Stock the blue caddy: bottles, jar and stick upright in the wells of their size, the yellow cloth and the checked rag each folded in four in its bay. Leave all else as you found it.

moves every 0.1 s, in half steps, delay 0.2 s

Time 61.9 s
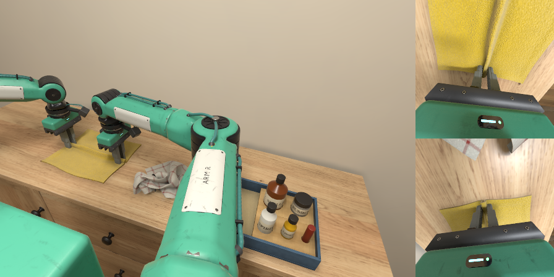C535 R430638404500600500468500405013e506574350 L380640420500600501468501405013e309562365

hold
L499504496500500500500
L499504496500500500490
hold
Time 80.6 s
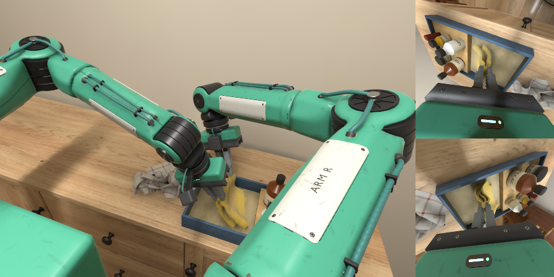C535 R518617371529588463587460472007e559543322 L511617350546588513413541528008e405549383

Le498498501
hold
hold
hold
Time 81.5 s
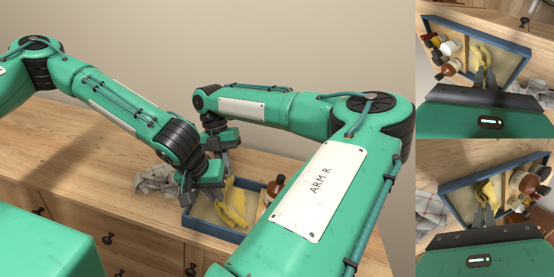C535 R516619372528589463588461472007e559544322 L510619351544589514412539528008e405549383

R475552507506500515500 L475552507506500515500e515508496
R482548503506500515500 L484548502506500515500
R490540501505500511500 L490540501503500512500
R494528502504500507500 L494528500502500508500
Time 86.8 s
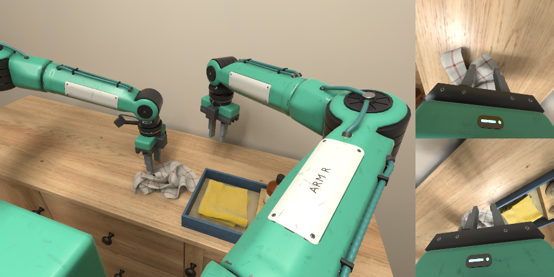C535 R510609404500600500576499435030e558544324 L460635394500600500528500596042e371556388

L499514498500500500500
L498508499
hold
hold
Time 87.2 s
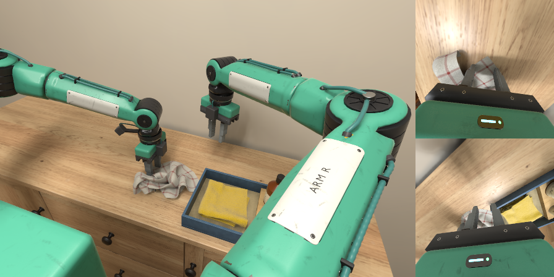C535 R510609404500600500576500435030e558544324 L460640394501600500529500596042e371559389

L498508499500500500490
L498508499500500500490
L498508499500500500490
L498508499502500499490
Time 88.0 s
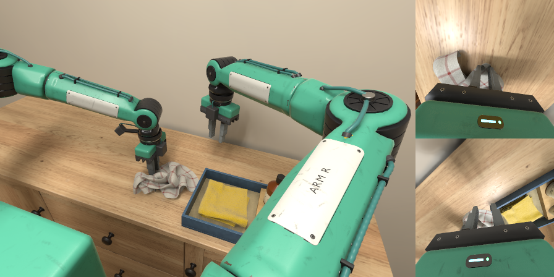C535 R510609404500600500576500435030e557545324 L460640393501600500530500596017e371559389

hold
L498508499500500500495
hold
hold
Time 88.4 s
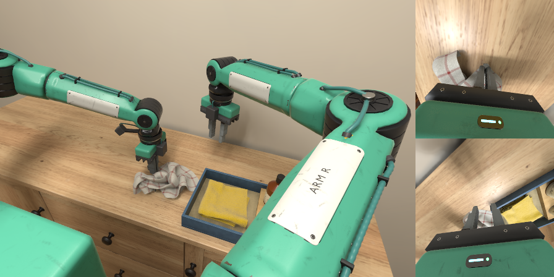C535 R510609404500600500576500435030e557545324 L460640394500600500529500596004e371559389

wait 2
R481504507500500500512 L483492507e489490499
R460508515 L467476517
R436512523 L448468529500504500500
R421514529e442514547 L434474532500508500500
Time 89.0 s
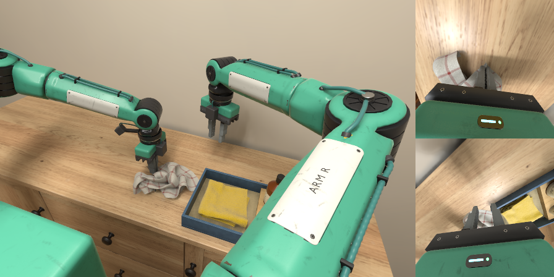C535 R509610404500600500576500435037e556545325 L459640394500600500529500596002e370558389

R414518533e429512552 L425484539500510500500
R412518536e426516549 L421490544500510500500
R412518536e422520548 L421494544500510500500
R414518533e421522544 L420496542501512502500
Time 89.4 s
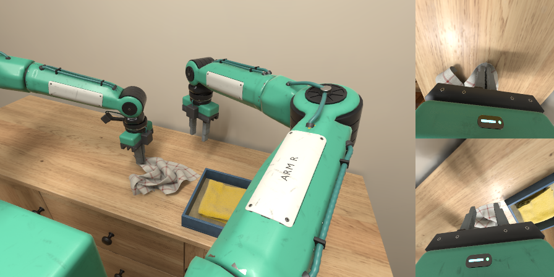C535 R493613411500600499576499435042e545547333 L446635401500600500534500594002e357556387

R421516529e425520537 L422496542501512502500
R433512526e430520531 L424494541502512501500
R447510520e444518521 L431496537502510499500
R460508515 L442496532500508500500
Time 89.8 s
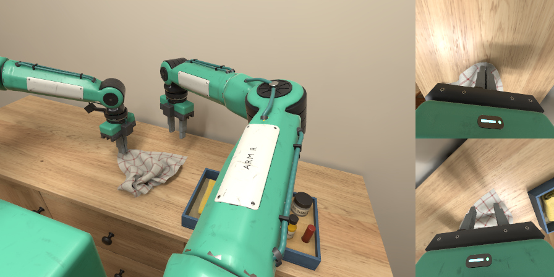C535 R475617418500600499576499435042e529550342 L429634411500600499542500591002e343556384

R473504509 L459496524501506502500
R483502505 L475496513501504502500
R492500502 L489496505
R498500499
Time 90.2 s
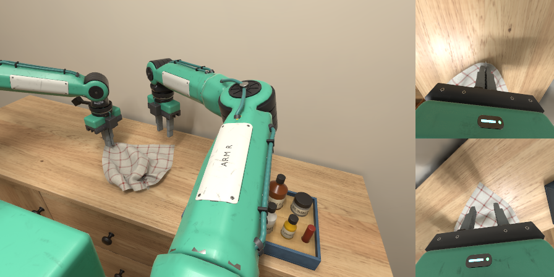C535 R465619422500600499576499435042e519553346 L416634418500600500547500588002e334557380

L501498498
hold
hold
hold
R503498497
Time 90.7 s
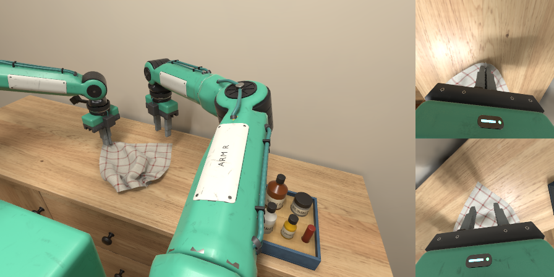C535 R464620422500600499576499435042e518553346 L414633419500600500548500588002e333557380

hold
R503498495
hold
hold
R501498498
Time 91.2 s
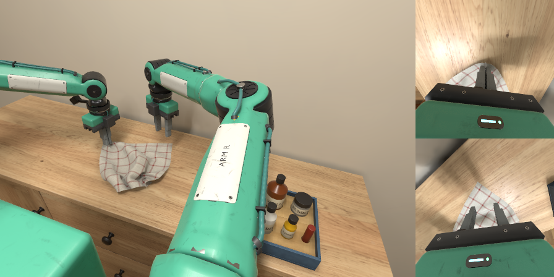C535 R464620422500600499576499435042e518553346 L414633419500600500548500588002e333557380

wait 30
R501520504
R501544512
R502562516500498500500 L501498498500502500500
R503564518e472542510
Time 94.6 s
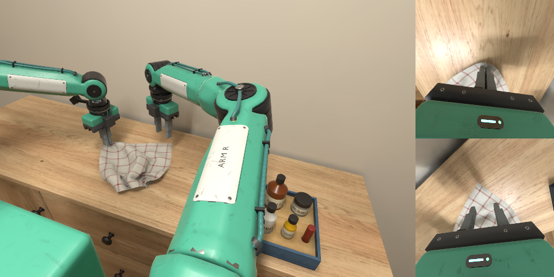C535 R464623423500600499576499435042e518554347 L415633419500600500548500588002e333557380

R501556512
R500542506
R501532502
R502522499
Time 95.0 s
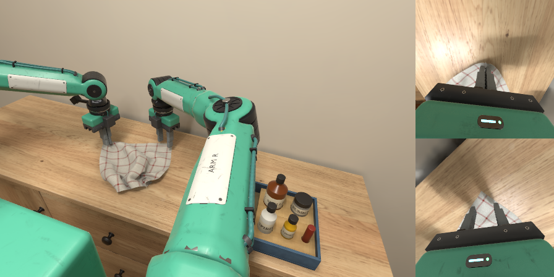C535 R465636427500600499576499435042e513562348 L415633419500600500548500588002e333557380

R501510498
R501506496
hold
hold
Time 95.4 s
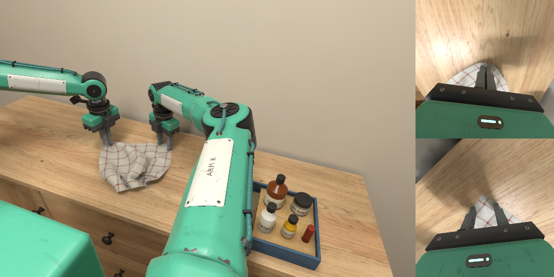C535 R464639427500600500576500435042e512566349 L415633419500600500548500588002e333557380

R501506496500500500460
R501506496500500500490
R501506498500500500490
R501506498500500500490
R503506497500500500490
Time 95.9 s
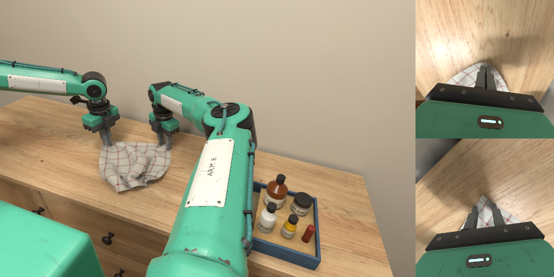C535 R464639427500600500576500435032e513566349 L415633419500600500548500588002e333557380

R503506495498500501490
R503506495498500501490
R501506496500500500494
R501506496500500500495
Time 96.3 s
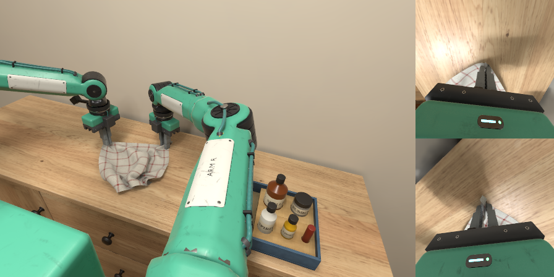C535 R464639427500600500576500435011e512566349 L415633419500600500548500588002e333557380

hold
hold
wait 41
R506472492506504498500 L503474505508508500500
R509434487514508496500e534444489 L506444515514520498500
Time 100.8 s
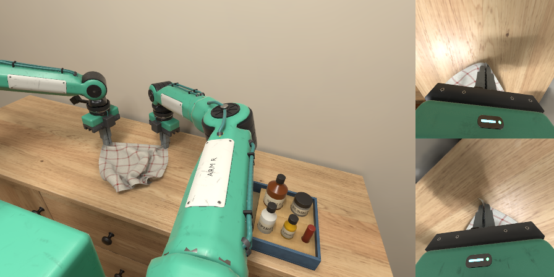C535 R464639427499600500576500435003e512566349 L415633419500600500548500588002e333557380

R512392482521514494500 L508412521522528496500e491462490
R513370478525520493500 L509392527528534497500e488456487
R513362478529522494500 L513382532530536496500e490458486
R511364480529520494500 L517382533530534496500e495464489
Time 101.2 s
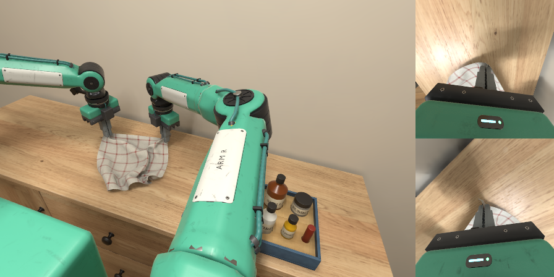C535 R466627426502600509573505431003e519555346 L416623422502600509559492581002e331552378

R512368484529516494500 L521380534531530498500e502462491
R513374488528514495500 L523382531533528499500e506460492
R514390490526510495500 L524394527530524502500e509464494
R512408493522508496500 L522410521525520502500e509472495
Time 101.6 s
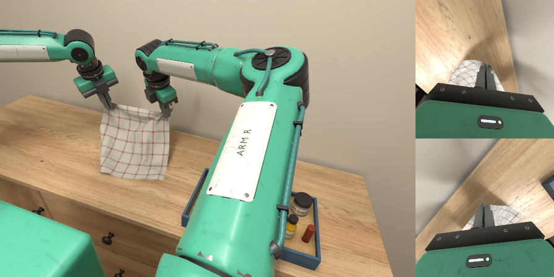C535 R468598422509595530563518424003e527533338 L419598429509595529576474560002e329543375

R506434492518508497500 L516432514521514501500
R503462487514508498500 L509456502516510498500
R496500470 L499496480
R490532455 L489532458502502499500
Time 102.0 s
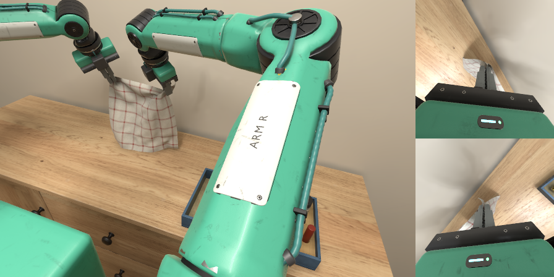C535 R470579421514588545558529424003e530521331 L423579435514588545584466542002e330537373

R482556441498500501500 L482558441499500502500
R479568431494500502500 L479568431494500502500e470522489
R478576425489500505500 L478574425488500503500e473522491
R477578423483500507500 L475576424481500507500e480524495
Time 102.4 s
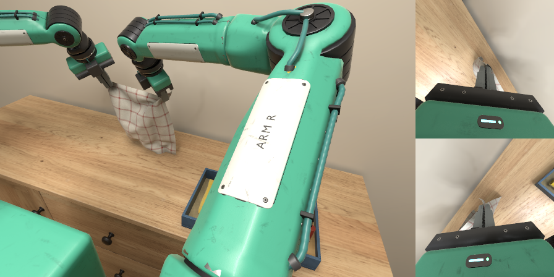C535 R468584412515587547556531424003e532521330 L421584427515587547585464539002e325539371

R475578422479500508500 L475580424479500508500e482526496
R475578422477500506500 L477580421477500508500e485526498
R474572418477500506500 L474572418477502508500e484524496
R473566414477500508500 L473566414477502508500e484522496
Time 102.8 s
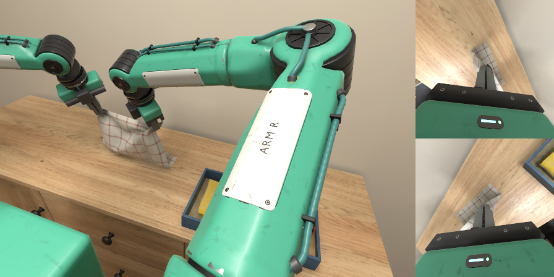C535 R463601396511592537555525421003e535525331 L416601412512592537586472543002e319544369

R472556412473500509500 L472556412473500509500e487522497
R475546414470500510500 L473546414470500510500e496516499
R477534421472500510500 L477536421470500510500
R480526433475500509500 L480526435475500509500
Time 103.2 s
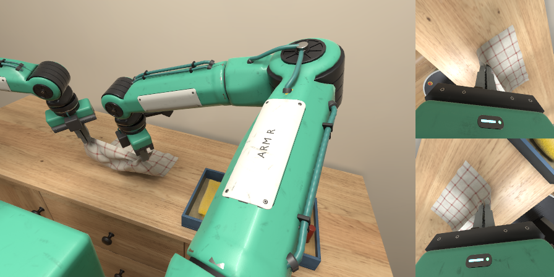C535 R457615379507598520554514417003e536532334 L410615394507598521587484546002e316549368

R485518450481500507500e502520506 L485516450483500507500
R489510468489500505500 L489510468489500505500
R495502483494500502500 L495504483493500504500
hold
